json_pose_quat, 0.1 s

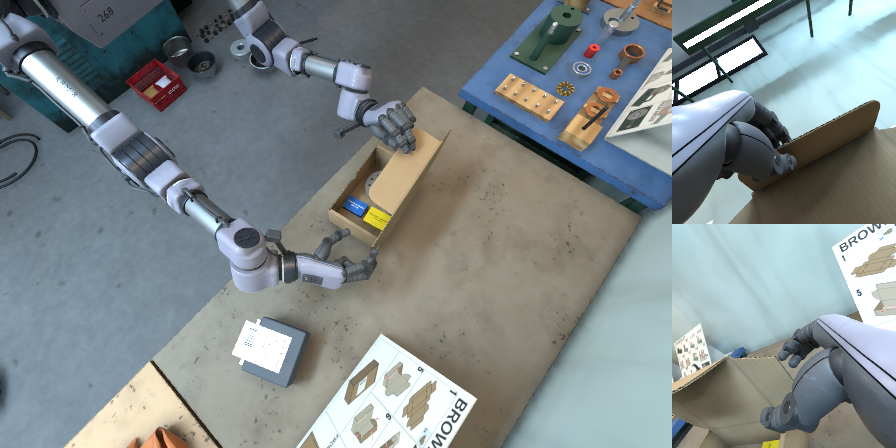R 770 -128 179, 17 93 -33, 98 -15 9, 61, tips 15 9 124, 24 85 126, 5 85 125, -11 40 66, -27 38 60. L 740 93 230, 93 -32 -19, -17 9 -98, 6, tips 15 -42 124, 22 -65 125, 5 -62 125, -11 -40 66, -27 -38 59. Base. Camera 866 -289 802, -24 26 -93, 81 58 -5
{"right": {"position": [0.770, -0.128, 0.179], "rotation": [0.349, -0.602, -0.550, -0.462], "gripper": 0.061, "thumb": [0.015, 0.009, 0.124], "index": [0.024, 0.085, 0.126], "middle": [0.005, 0.085, 0.125], "ring": [-0.011, 0.040, 0.066], "little": [-0.027, 0.038, 0.060]}, "left": {"position": [0.740, 0.093, 0.230], "rotation": [0.375, -0.441, 0.634, -0.513], "gripper": 0.006, "thumb": [0.015, -0.042, 0.124], "index": [0.022, -0.065, 0.125], "middle": [0.005, -0.062, 0.125], "ring": [-0.011, -0.040, 0.066], "little": [-0.027, -0.038, 0.059]}, "base": [0.000, 0.000, 0.000]}

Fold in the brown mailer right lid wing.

{"right": {"position": [0.769, -0.121, 0.180]}, "left": {"gripper": 0.000, "thumb": [0.017, -0.063, 0.114], "index": [0.021, -0.051, 0.121], "middle": [0.005, -0.050, 0.120], "ring": [-0.011, -0.040, 0.063], "little": [-0.027, -0.038, 0.057]}}
